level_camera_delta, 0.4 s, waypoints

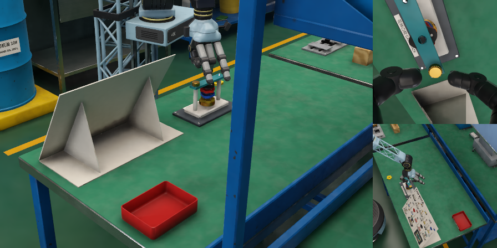R 64 616 1538, 1 100 -1, 39 -2 -92, 33, tips 0 -29 158, 30 125 157, 0 27 160, -30 124 157. Base. Camera 1640, 1 47 88, 100 -2 0

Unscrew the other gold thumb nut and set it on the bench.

R480523488500568501499t500499500i500500501m500501500r500500500 B500500500
